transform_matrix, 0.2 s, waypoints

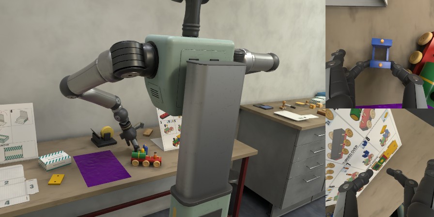R 423 -439 191, 36 -21 -91, -72 -68 -13, 31, tips 0 -25 145, 23 102 129, 0 24 147, -23 103 129. L 462 0 37, -4 -42 -91, -100 10 0, 37, tips 0 29 144, 23 -84 142, 0 -26 146, -23 -87 141. Base. Camera -735 571 669, 82 -50 -28, -50 -86 7
right matrix: 0.595 -0.719 0.358 0.423 -0.701 -0.683 -0.207 -0.439 0.393 -0.127 -0.911 0.191; gripper: 0.031; thumb: 0.000 -0.025 0.145; index: 0.023 0.102 0.129; middle: 0.000 0.024 0.147; ring: -0.023 0.103 0.129
left matrix: -0.087 -0.995 -0.039 0.462 -0.902 0.096 -0.420 0.000 0.422 -0.001 -0.906 0.037; gripper: 0.037; thumb: 0.000 0.029 0.144; index: 0.023 -0.084 0.142; middle: 0.000 -0.026 0.146; ring: -0.023 -0.087 0.141
base: 0.000 0.000 0.000

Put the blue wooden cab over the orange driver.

right matrix: 0.602 -0.714 0.358 0.423 -0.696 -0.688 -0.205 -0.440 0.392 -0.126 -0.911 0.190; thumb: 0.000 -0.025 0.144; middle: 0.000 0.025 0.147
left matrix: -0.087 -0.996 -0.036 0.448 -0.902 0.094 -0.422 -0.004 0.423 -0.004 -0.906 0.077; gripper: 0.023; thumb: 0.000 0.002 0.134; index: 0.023 -0.078 0.145; middle: 0.000 0.012 0.129; ring: -0.023 -0.086 0.142
base: 0.000 0.001 0.000
